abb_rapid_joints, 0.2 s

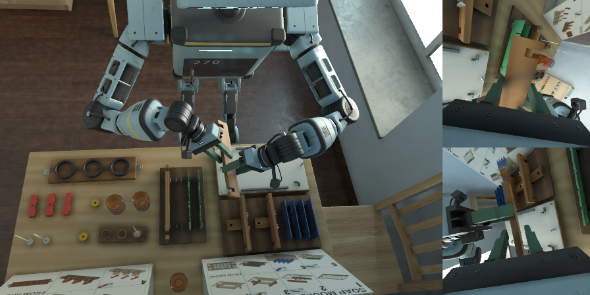R joints 74 32 -48 126 -121 72 82, 464 -17 997, 35 68 -64, 1 -69 -73, 34. L joints 91 29 -61 99 -88 69 66, 508 1 987, 0 -70 -71, 8 -71 70, 49. Torso joints 423. Base. Camera 890 -170 1914, -44 14 -88, 10 99 11
T_ROB_R: MoveAbsJ [74.1,32.2,-48.5,125.7,-120.8,71.9,82.2], vmax, fine, tool0;
T_ROB_R: g_MoveTo 34.0;
T_ROB_L: MoveAbsJ [90.6,29.2,-60.8,99.1,-88.2,69.3,65.7], vmax, fine, tool0;
T_ROB_L: g_MoveTo 49.4;
Set_torso [423.5];
Set_base [0.0,0.0,0.0];

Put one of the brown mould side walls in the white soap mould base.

T_ROB_R: MoveAbsJ [74.1,32.3,-48.4,125.7,-120.8,71.9,82.1], vmax, fine, tool0;
T_ROB_R: g_MoveTo 0.0;
T_ROB_L: MoveAbsJ [90.6,29.2,-60.8,99.0,-88.2,69.4,65.7], vmax, fine, tool0;
T_ROB_L: g_MoveTo 39.4;
Set_base [-0.1,0.0,0.0];
